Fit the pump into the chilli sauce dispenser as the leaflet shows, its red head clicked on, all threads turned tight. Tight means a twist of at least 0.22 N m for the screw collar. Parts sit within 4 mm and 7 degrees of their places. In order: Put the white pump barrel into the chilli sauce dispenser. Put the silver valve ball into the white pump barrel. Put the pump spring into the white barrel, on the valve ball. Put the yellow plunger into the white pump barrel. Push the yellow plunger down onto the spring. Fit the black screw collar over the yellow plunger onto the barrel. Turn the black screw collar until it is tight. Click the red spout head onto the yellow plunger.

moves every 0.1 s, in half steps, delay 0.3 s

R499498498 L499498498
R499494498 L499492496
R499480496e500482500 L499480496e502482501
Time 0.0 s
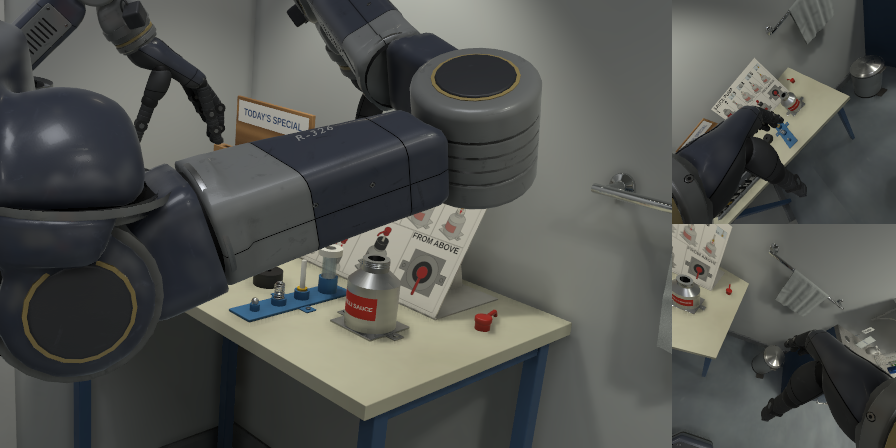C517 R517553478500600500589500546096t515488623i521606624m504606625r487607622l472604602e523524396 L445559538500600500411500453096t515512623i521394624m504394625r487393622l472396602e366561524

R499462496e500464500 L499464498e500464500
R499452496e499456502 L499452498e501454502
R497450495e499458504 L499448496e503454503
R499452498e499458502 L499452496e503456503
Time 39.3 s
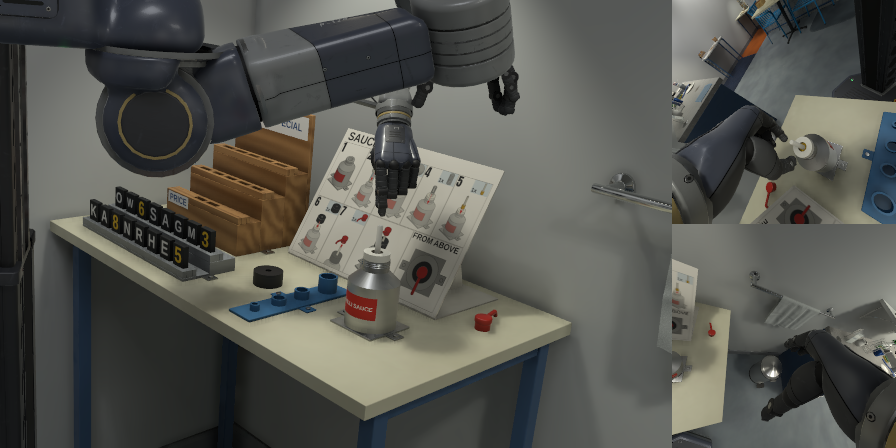C517 R542537530500600500598500522096t515488623i521606624m504606625r487607622l472604602e526509450 L523592592500600500495500600014t514474624i515432626m507456574r490460565l479461559e451554614

Lt500529501i505470501m498477542
Lt501533498i507472498m497445545
Lt501525496i508479496m501446529
Lm502459510
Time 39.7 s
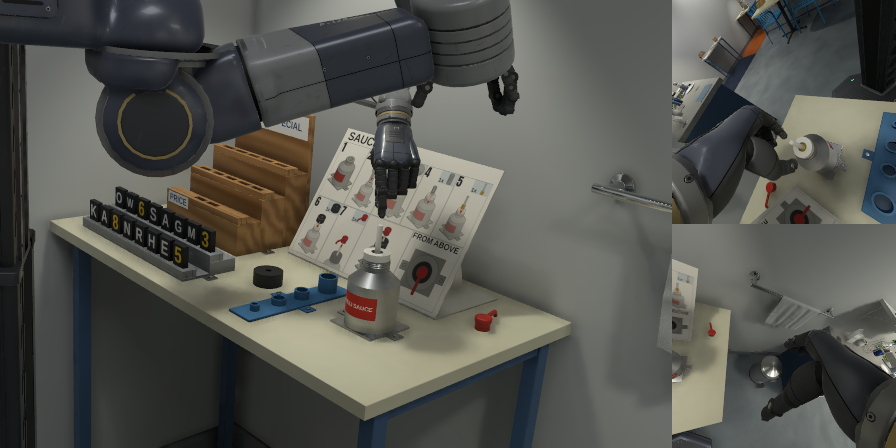C517 R542537530500600500598500522096t515488623i521606624m504606625r487607622l472604602e526509450 L523592592500600500495500600028t514482626i515421628m506456587r490460565l479461559e451554614

Lm503481501
Lm501492500
hold
hold
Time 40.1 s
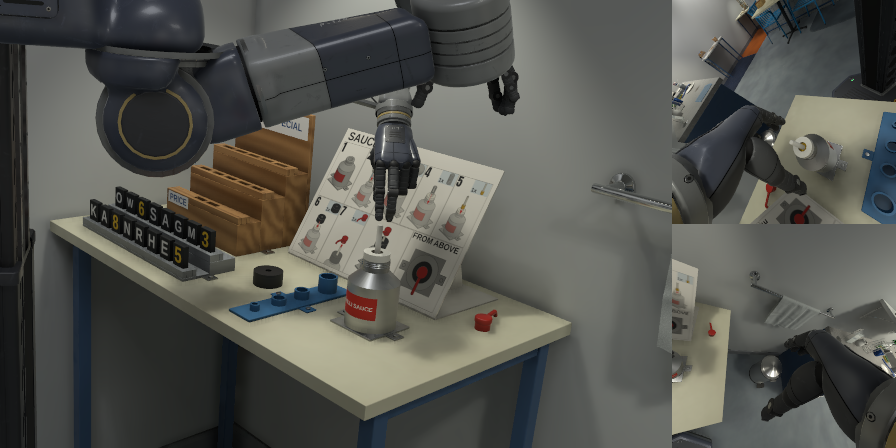C517 R542538530500600500598500522096t515488623i521606624m504606625r487607622l472604602e526509450 L523592592500600500495500600096t515511623i523397625m506399626r490460565l479461559e451554614

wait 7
L486494507500498500500t500489502i500506501m500507500
L471492517500496500500i500512501m500512500
L452510533500492500500m500512500
L436530545500488500500t500494500m500505500
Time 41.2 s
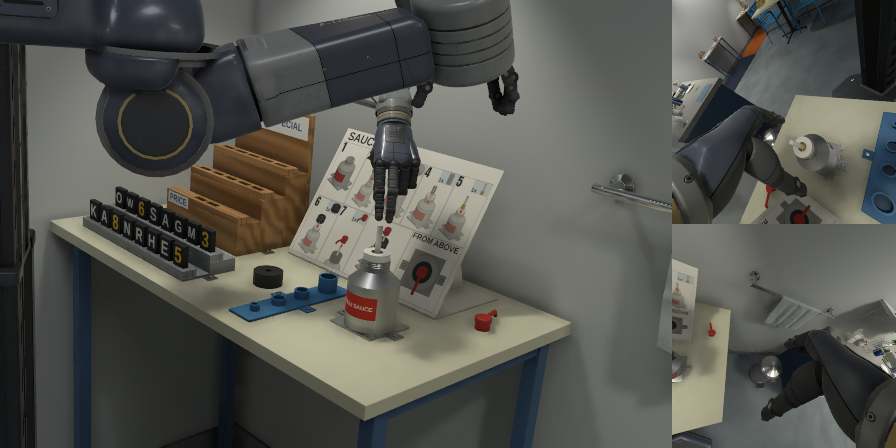C517 R542538530500600500598500522096t515488623i521606624m504606625r487607622l472604602e526509450 L523592592500600500495500600096t515512623i523396625m506394625r490460565l479461559e451554614

L429544552500484500500i501498499m500503500e421524500
L429550552500482500500t500498500m500502500
L429552550500480500500t500494501i500502500m500505500r500499499l500500499
L432554548502480501500t499500500i500501499m500501500r500500501l500500501
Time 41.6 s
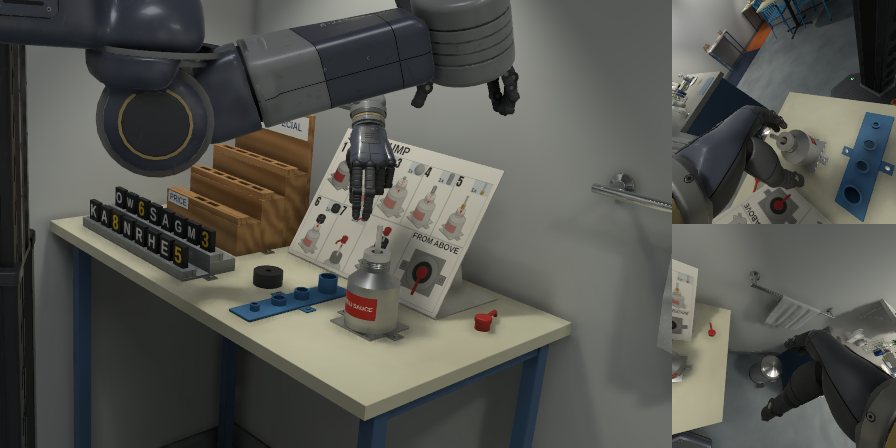C517 R542537530500600500598500522096t515488623i521606624m504606625r487607622l472604602e526509450 L512596601500600500487500599078t515500625i523408626m506406625r490460565l479461559e441558615

L434558547502480501500
L434560547500480500500l500500501e445524480
L434562547500482500500t500501500e452518479
L436562545502482501500
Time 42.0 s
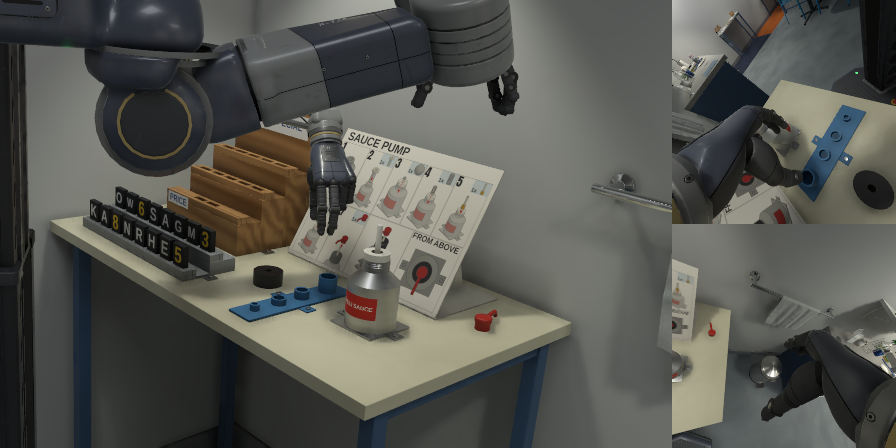C517 R542537530500600500598500522096t515488623i521606624m504606625r487607622l472604602e526509450 L494611613500600500470500596074t515498625i524408625m506409625r490460566l479461560e420566611

L441562543502484501500
L447560536500488500500
L465548524500492500500
L480534511502494501500
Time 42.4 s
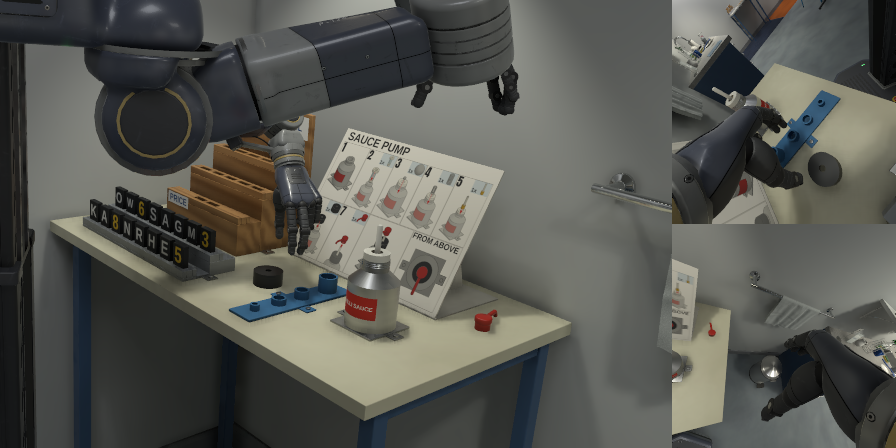C517 R542537530500600500598500522096t515488623i521606624m504606625r487607622l472604602e527509450 L480625624500600500458500591076t515499625i524408625m506408625r490460566l479461560e411571606

L491520504
L496512499
hold
hold
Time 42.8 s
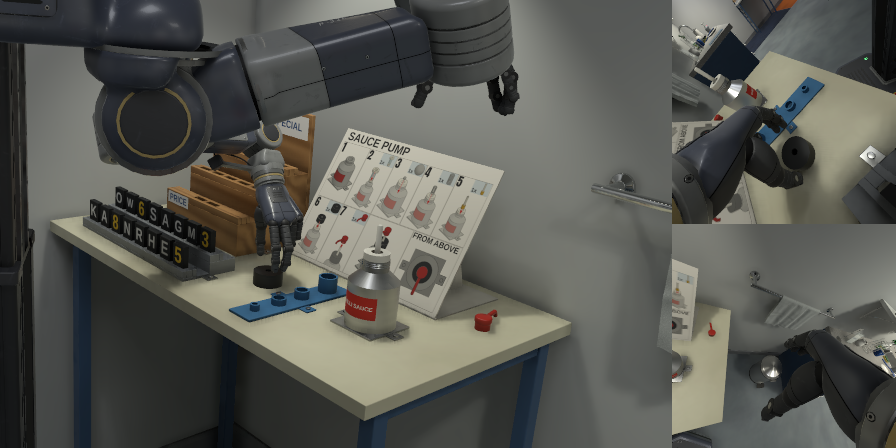C517 R542538530500600500598500522096t515488623i521606624m504606625r487607622l472604602e527509449 L475633628500600500453500588076t515499625i524408625m506408625r490460566l479461560e410573603

hold
L501506498t500496500i500507501m500505500
L501516498
L499520498i500506500m500505500e509502504
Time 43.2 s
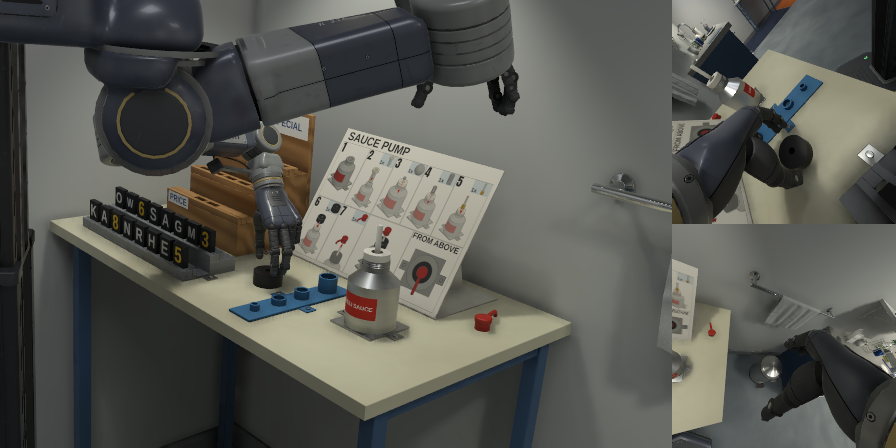C517 R542538530500600500598500522096t515488623i521606624m504606625r487607622l472604602e527509450 L475634628500600500453500588076t515499625i524408625m506408625r490460566l479461560e410574603

L499518498t500496500i500504500m500505500e507500504
L499514498i500504500m500505500
L499510498t500496500i500505500m500505500
Lt500496500i500504500m500505500
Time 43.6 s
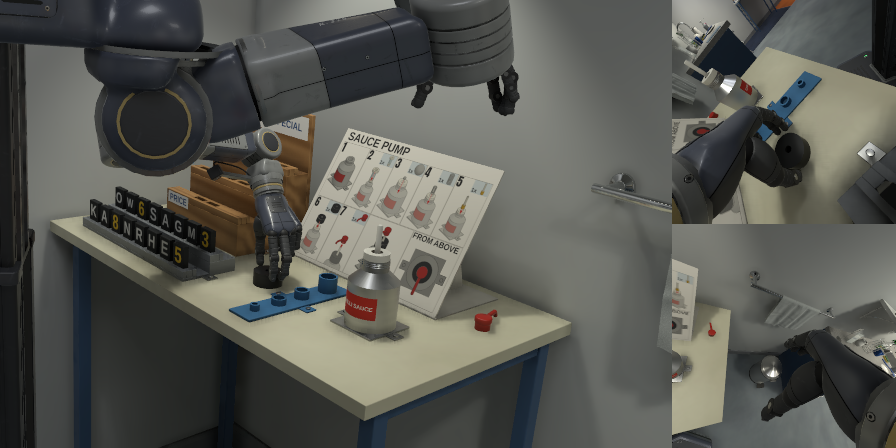C517 R542538530500600500598500522096t515488623i521606624m504606625r487607622l472604602e527509450 L475639628500600500453500589065t515495625i524415625m506414625r490460566l479461560e411575603

Lt500496500i500505500m500505500
Lt500496500i500505500m500505500
Lt500496500i500505500m500505500
Lt500497500i500501500m500501500l500500499
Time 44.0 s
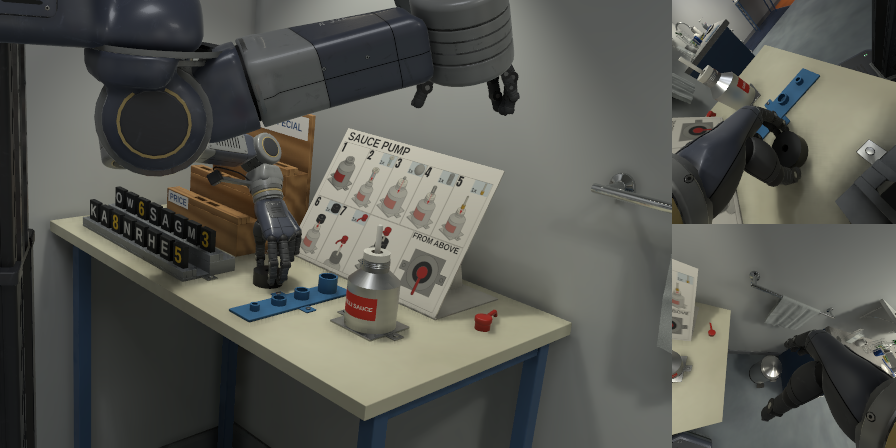C517 R542537530500600500598500522096t515488623i521606624m504606625r487607622l472604602e526509450 L475640628500600500453500588056t515491625i524419626m506419625r490460566l479461560e411575603

Lt501488499i499505499m500504499r500499498l500500498
Lt501479497i499508498m500508497r500500497l501500497
Lt501477497i499510498m500510497
L499494498498498499500t501477496i499513498m500512497r500500497l501499497
L503474495498490499500r500500497
